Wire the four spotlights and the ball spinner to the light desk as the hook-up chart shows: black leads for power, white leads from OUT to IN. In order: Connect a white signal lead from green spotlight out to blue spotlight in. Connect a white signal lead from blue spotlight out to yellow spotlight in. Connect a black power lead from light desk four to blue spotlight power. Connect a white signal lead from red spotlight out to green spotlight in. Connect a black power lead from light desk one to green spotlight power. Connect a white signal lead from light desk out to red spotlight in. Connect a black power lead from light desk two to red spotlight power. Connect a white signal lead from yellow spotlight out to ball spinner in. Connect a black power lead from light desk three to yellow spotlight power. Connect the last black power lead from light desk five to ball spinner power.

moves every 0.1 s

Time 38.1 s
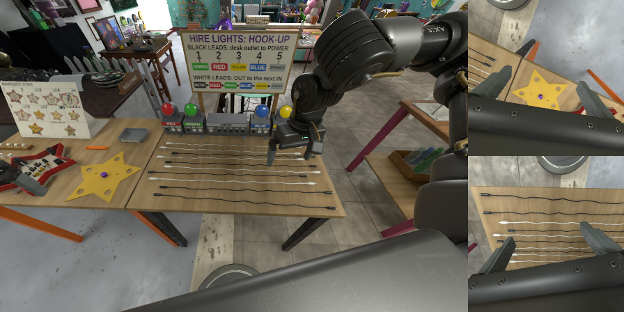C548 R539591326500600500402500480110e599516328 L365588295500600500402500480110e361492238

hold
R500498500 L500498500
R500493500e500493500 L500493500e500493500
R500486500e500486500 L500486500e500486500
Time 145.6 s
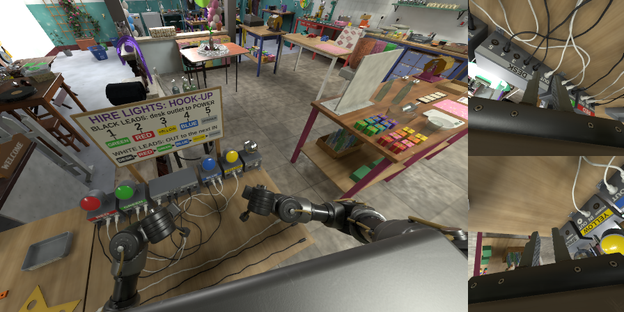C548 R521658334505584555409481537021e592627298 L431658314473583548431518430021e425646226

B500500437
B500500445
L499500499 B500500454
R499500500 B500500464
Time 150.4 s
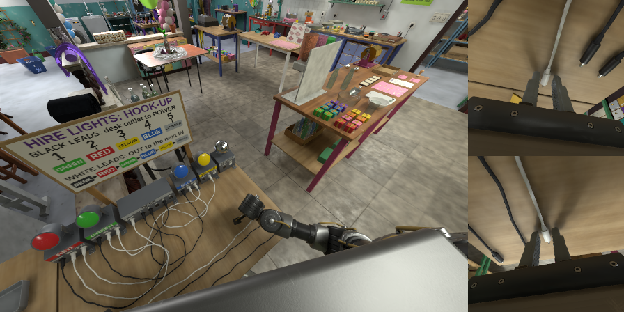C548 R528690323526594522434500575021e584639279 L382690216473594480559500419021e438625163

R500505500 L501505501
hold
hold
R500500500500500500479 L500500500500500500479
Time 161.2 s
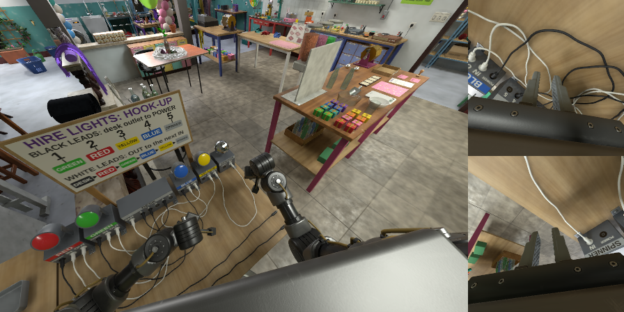C548 R524666358499594534400498501021e558642277 L447675302471589535472527408021e404640240

R518498476500515499500 L478503449500486500500
R516500477500515499500 L477503450499485500500
R515503478500515499500 L476503450497485500500
R515506480500515499500 L474504450495485499500
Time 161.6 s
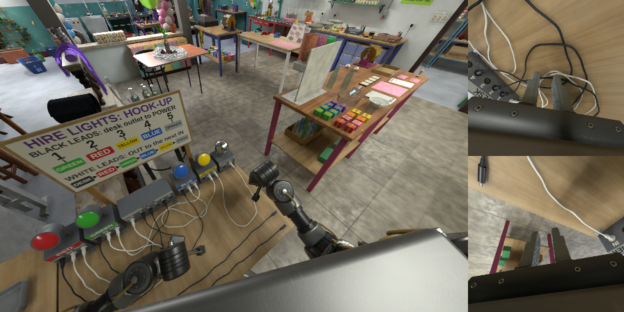C548 R530666350507594534402500521021e571642274 L438675284466590528489526404021e394638227

R514509481500516500500 L473504451495484498500
R513510481500516500500 L473503452495484498500
R513510481499515500500 L473502451494484498500
R513510481499515500500 L473502451494485498500
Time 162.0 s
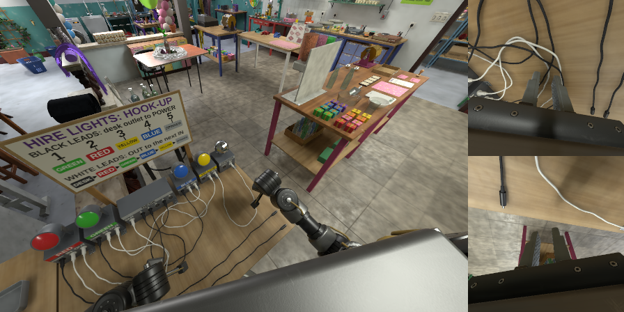C548 R537671340515594531411500545021e580641272 L425677260464593510516517403021e385632209

R513510480500515500500 L473502451495485499500
R513510480500516500500 L473502452495485499500
R513510481500516500500 L474502452495485498500
R513510481500515500500 L474502451495485498500
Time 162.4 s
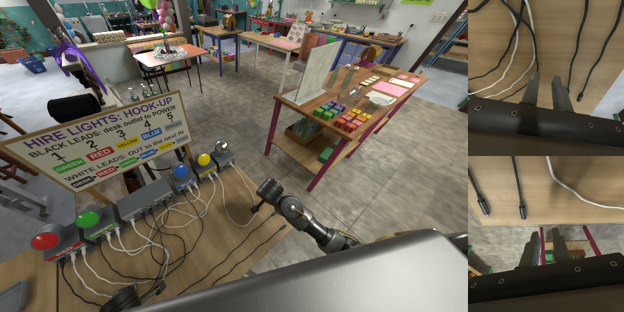C548 R542675332522594527424500565021e588640269 L413678239466594495538509408021e375620192

R512510480499515500500 L474502452495485498500
R511509482499514500500 L476501455495485498500
R510508484500512500500 L478501459495487499500
R508505489500509500500 L483501469496490499500
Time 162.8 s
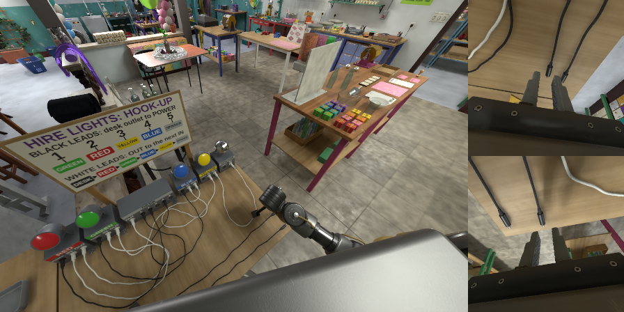C548 R547679325527594521438500579021e592639266 L403678220471594482556501417021e368605179

R505504493500506500500 L489501480498494500500
R502502497 L495500490499497500500
L498500498
R500500500
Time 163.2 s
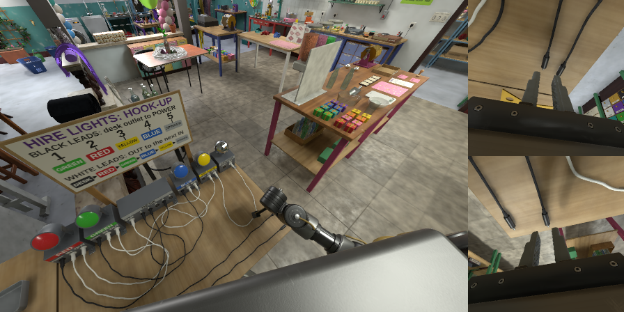C548 R548679323528594520441500581021e593639265 L401678216473594479560500420021e367601175

hold
R500501500 L500501500
R500506500 L500507500
R499513501 L499514501500501500500
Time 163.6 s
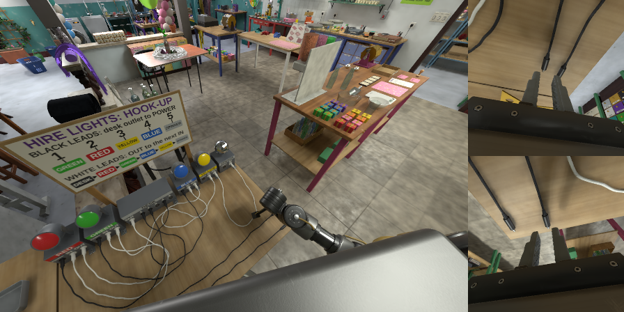C548 R547681323528594520441500581021e593639265 L401681217473594479560500420021e368602175

R499518501 L498519502
R499519501 L499520502
R499517501 L499518501501501501500
R499513500 L500514501
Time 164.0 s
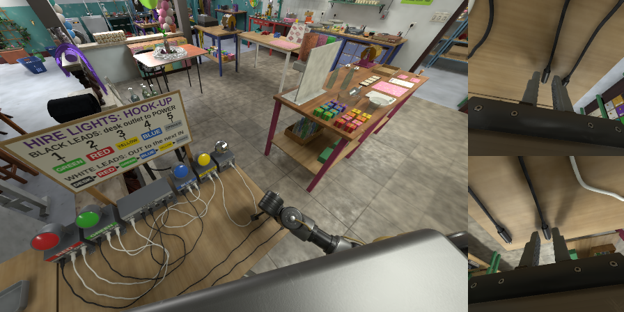C548 R547689324528594520441500581021e593639265 L400689217471594480558501419021e372606174

R500509500 L500509501500500500500
R500505500 L500505500
R500502500 L500502499
hold
